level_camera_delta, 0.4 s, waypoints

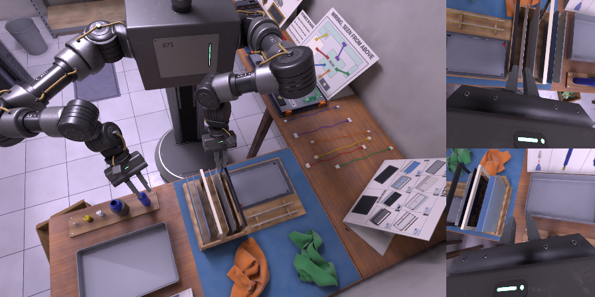R -195 733 225, 42 76 -49, -76 0 -65, 22. L 56 769 344, 12 84 -52, -97 0 -24, 12. Base. Camera 977, 7 88 47, 100 -8 0

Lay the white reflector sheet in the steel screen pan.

R501500500 L489509495501490500500 B500500500
